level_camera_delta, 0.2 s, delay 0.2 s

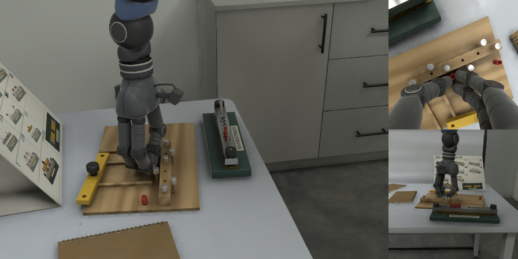R -108 523 827, 4 100 -9, -42 -6 -90, 2, tips 0 -14 177, 15 13 178, -15 9 178. Camera 553, -2 48 88, 100 3 0

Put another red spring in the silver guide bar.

R493498500500500500498t500501499i500498499m500501500
